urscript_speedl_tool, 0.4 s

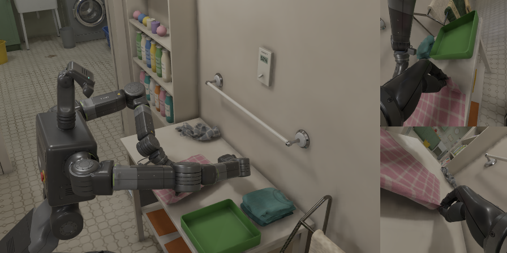R 124 1063 1406, 2 92 39, -39 -35 85, 0, tips 17 45 122, 19 59 126, 4 57 125, -12 52 122, -27 54 109. L -81 1029 1246, 7 100 3, -92 5 38, 0, tips 12 -50 122, 23 -52 126, 4 -54 127, -13 -47 122, -28 -49 109. Base. Camera 1841, -1 50 86, 100 2 0

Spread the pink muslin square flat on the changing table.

speedl(in_tool([0.001, -0.016, 0.006, -0.01, 0.03, -0.01]), a=5) # right
rq_move(255) # right
set_thumb([0.000, 0.000, 0.000]) # right
set_index([0.000, 0.000, 0.000]) # right
set_middle([0.000, 0.000, 0.000]) # right
set_ring([0.000, 0.000, 0.000]) # right
set_little([0.000, 0.000, 0.000]) # right
speedl(in_tool([0.015, -0.018, 0.022, -0.01, 0.02, 0.01]), a=5) # left
rq_move(255) # left
set_thumb([0.000, 0.000, 0.000]) # left
set_index([0.000, 0.000, 0.000]) # left
set_middle([0.000, 0.000, 0.000]) # left
set_ring([0.000, 0.000, 0.000]) # left
set_little([0.000, 0.000, 0.000]) # left
set_base([0.000, 0.000, 0.000])
